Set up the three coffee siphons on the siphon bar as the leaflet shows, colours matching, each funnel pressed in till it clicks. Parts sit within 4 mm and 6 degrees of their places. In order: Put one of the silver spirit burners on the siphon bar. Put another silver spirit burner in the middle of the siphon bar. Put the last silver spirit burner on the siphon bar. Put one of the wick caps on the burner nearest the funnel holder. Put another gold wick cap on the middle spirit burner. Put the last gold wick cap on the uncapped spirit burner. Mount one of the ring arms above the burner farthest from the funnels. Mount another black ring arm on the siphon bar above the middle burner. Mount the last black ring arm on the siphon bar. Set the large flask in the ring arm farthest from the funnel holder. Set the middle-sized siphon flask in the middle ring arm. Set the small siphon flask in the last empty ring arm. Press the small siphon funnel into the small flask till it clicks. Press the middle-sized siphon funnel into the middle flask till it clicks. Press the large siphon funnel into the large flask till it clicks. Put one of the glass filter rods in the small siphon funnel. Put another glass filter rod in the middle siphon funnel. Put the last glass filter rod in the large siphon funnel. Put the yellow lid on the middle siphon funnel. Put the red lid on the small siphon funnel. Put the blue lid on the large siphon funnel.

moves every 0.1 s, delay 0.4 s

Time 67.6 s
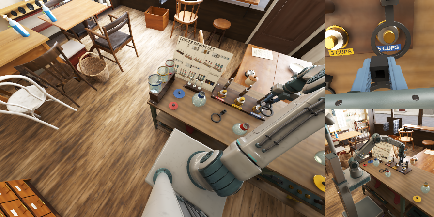C563 R670652342500600499586500448024e610553291

R492497533501499499500
R495501522
R497502511
hold
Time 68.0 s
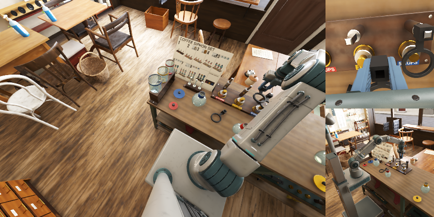C563 R665648365500600499586500448024e607563304

hold
hold
R495503503
R490508507
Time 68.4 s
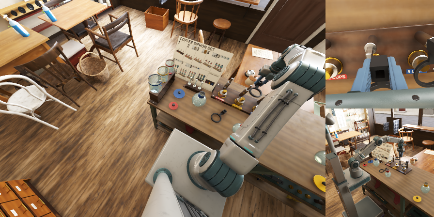C563 R663649371500600500586500449024e607567307

R489512507
R492514505
R496514502
R499515500
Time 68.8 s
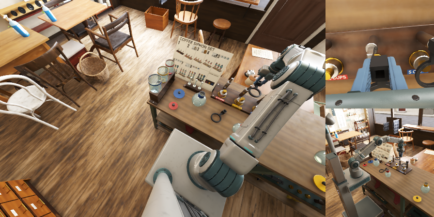C563 R662650372500600500586500449024e606567308

R500517500
R500520500
R500519500
R500515499
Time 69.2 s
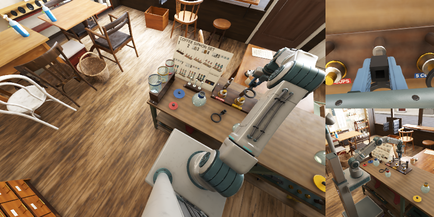C563 R659655374500600500586500449024e605568310

R500508499
R500503499
hold
hold
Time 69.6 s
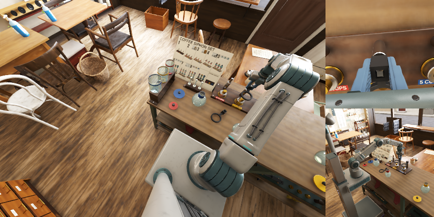C563 R659664374500600500586500449024e607572311

R500501499500500500514
hold
hold
hold
R500495501
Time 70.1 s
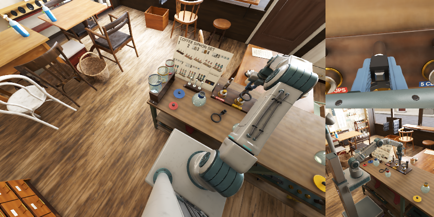C563 R659665374500600500586500449024e607572311

R500487500
R499477499
R497471498
R490473492500502500500
R480483483500505501500
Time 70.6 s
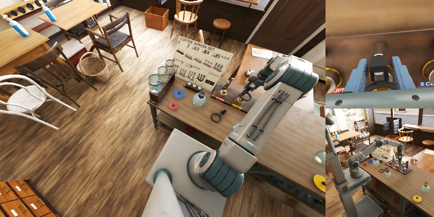C563 R659664374500600500586500449038e606571311

R471494475500508501504
R464505470500510500500
R460511467499512500500
R459513466499513500500
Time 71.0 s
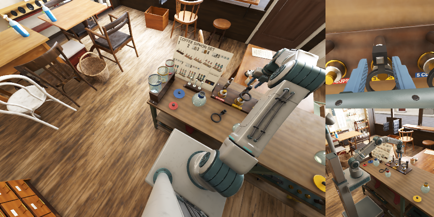C563 R657654372500600500585500448038e604565308

R460513466500514500500
R460513467500513501500
R460515467500513501500
R461518467500512500500
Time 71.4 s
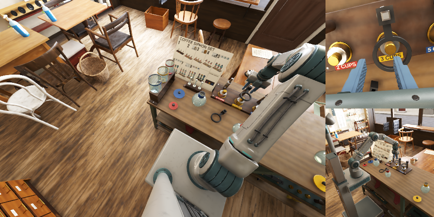C563 R641655359500600500576500435042e593547301

R465523471500509500500
R472528477500506500500
R481530484
R490526491499501501500
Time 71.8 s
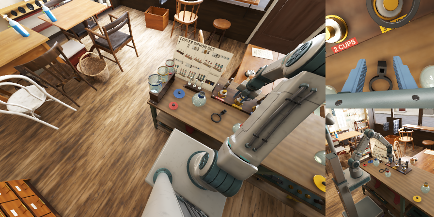C563 R626661346500600500564500423042e587540298

R496517497
hold
R500501500
hold
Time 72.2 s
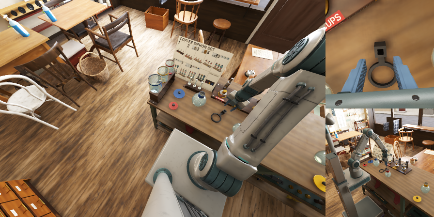C563 R614673336500600500556500417042e584540300

hold
R504507502
R507515503
R506524503
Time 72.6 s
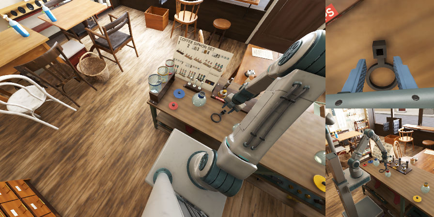C563 R613676335500600500556500417042e585542301

R503527502
R501524501
R501518500
R500510499
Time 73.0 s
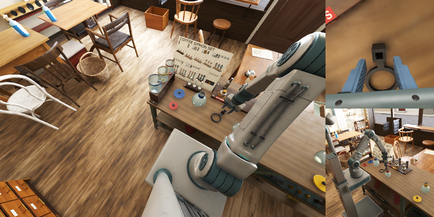C563 R615680336500600499556500417042e588546304

hold
hold
R500499500501500500460
R500499500500500500460
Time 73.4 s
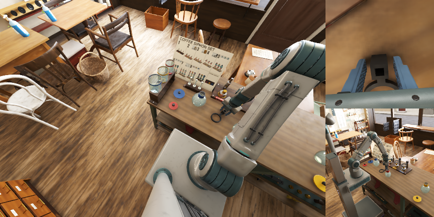C563 R615689336500600499556500417042e591552307

R500500500500500500460
hold
hold
hold
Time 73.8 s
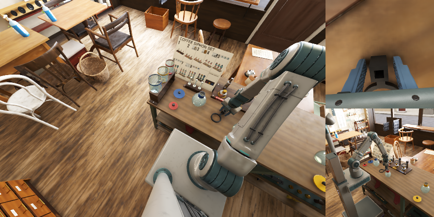C563 R615689336500600500556500417025e591551307

R500491500
R501481502
R504470510500499500500
R507464519500497500500
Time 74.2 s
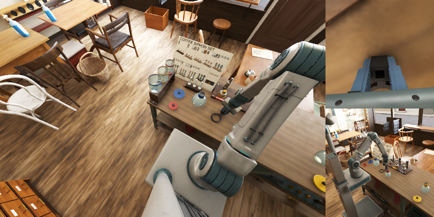C563 R615689337500600500556500417024e591551307

R511462530500494500500
R513465538500491500500
R515468543499489500500
R516470544499488500500
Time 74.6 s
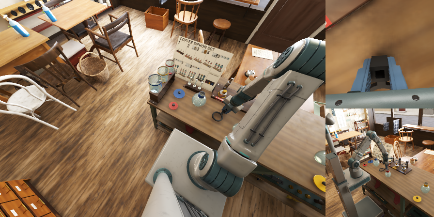C563 R616683338500600500556500417024e589547305

R517470544500487500500
R516470544501487500500
R516471544501487500500
R516471543500488499500
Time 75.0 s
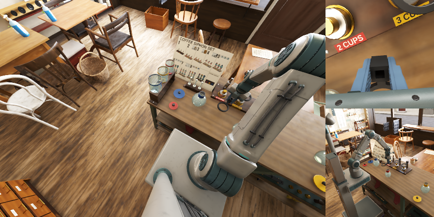C563 R622666355500600499567500426024e586546305

R515475540500490499500
R512481537500492500500
R510492528500495500500
R507501518
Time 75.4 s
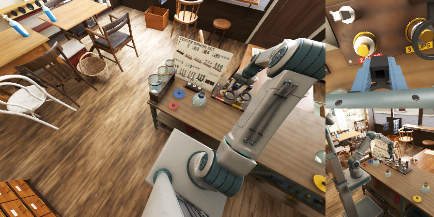C563 R629654374500600500580500440024e589553309

R503503508501499500500
hold
hold
hold
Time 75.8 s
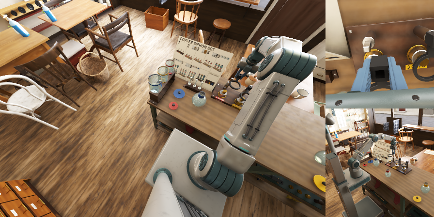C563 R634648387500600499586500448024e592563315

R494504503
R489508506
R488513507
R492515505
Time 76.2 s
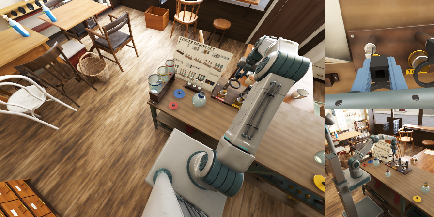C563 R634648388500600500586500449024e593563316

R497515502
R499514500
R500517500
R500520500
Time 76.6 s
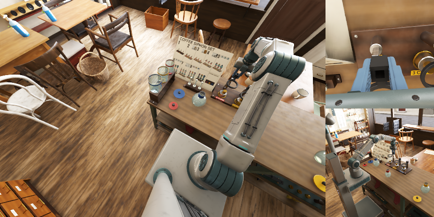C563 R631651390500600500586500449024e591564317

R500519500
R500516500
R500509499
hold
